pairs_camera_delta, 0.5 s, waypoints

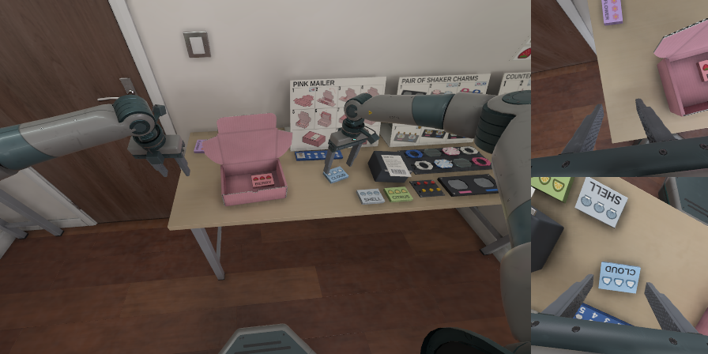R 291 -42 845, 0 67 74, -92 29 -26, 99. L -297 -17 702, -2 46 89, 100 -3 4, 62. Base. Head -5 48. Camera 658, 0 -67 -75

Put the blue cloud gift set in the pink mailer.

R: position x=+0 y=+27 z=+31 rotation rx=+0.1 ry=+0.0 rz=+0.0 | L: position x=+0 y=+0 z=+0 | base forward=+0 left=+0 turn_left=+0.0
